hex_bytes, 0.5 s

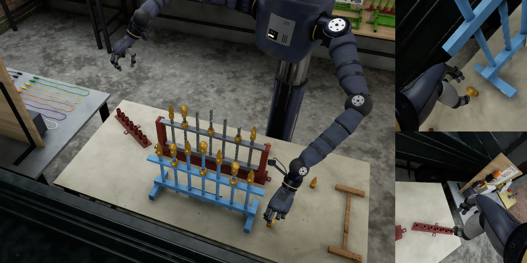R -324 828 1226, 0 100 0, -93 0 -38, 40, tips 15 19 124, 24 74 125, 6 74 125, -10 41 66, -22 40 59. L 280 1161 688, -4 100 -4, 62 6 78, 42, tips 15 -18 125, 24 -76 125, 6 -76 125, -10 -40 66, -21 -39 59. Base. Camera 1252, -1 71 70, 100 1 0

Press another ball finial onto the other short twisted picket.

80080080080080080095080080080080080080080080080080080080080080080080580B8AA8057F47EA8F7800800800800800800800800800800800800800800800800800800
